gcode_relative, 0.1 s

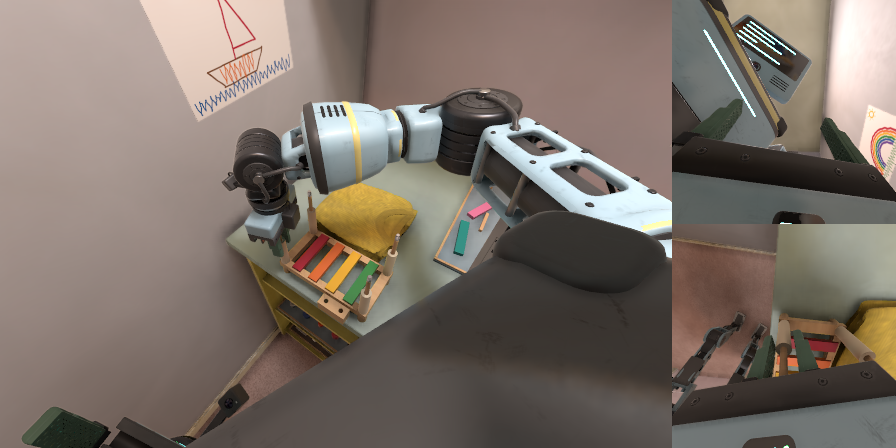R 496 -104 103, -1 0 -100, 71 -71 -1, 27. L 225 92 306, 0 -20 98, 77 63 13, 110. Base. Head -30 50. Camera 159 -39 552, 56 -32 -76, -50 -87 0

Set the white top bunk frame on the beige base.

T1 G91 G1 X-1.0 Y-1.7 Z14.0
